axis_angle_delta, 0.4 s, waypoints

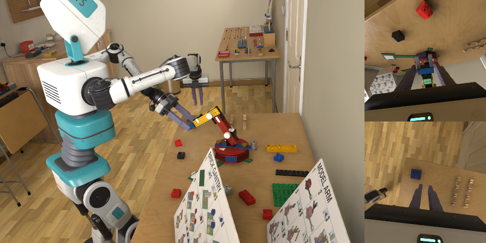R 627 -120 930, 19 17 -97, 67 -74 0, 20. L 417 -291 936, 32 -71 -62, 91 41 0, 63. Base. Camera -475 -1376 1607, 56 72 -42, 75 -65 -10

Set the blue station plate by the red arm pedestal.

right position: 0.0 0.1 0.0
left position: -0.3 0.7 1.5; rotation: 0.97 0.05 -0.22 0.1
base: 0.0 0.0 0.0
